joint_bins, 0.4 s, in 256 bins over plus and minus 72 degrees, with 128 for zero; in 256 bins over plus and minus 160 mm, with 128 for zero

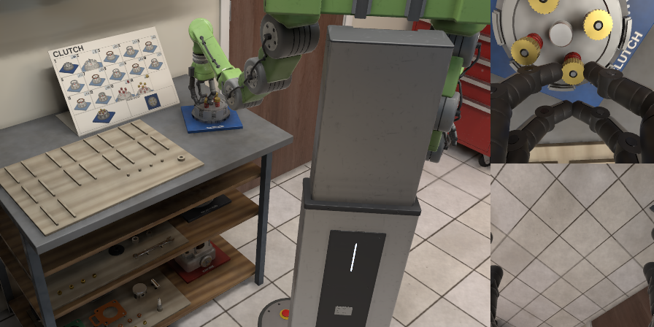R joints 20 -32 52 99 105 165 -5, 350 -296 85, 0 0 -100, 0 100 0, 126, tips 18 -74 147, 18 74 147, -18 74 147, -18 -74 147. L joints 33 31 5 78 117 151 125, 511 474 96, 0 0 -100, -76 -65 0, 14, tips 20 15 146, 18 -15 146, -18 -5 145, -18 6 145. Torso joints 747. Base. Camera -1206 246 976, 83 3 -55, 6 -100 3

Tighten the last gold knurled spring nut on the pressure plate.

128 128 128 128 128 128 128 255 128 128 128 128 128 128 128 128 128 128 128 128 128 128 128 128 128 128 128 56 127 138 129 128 119 129 128 115 129 128 141 129 128 128 128 128
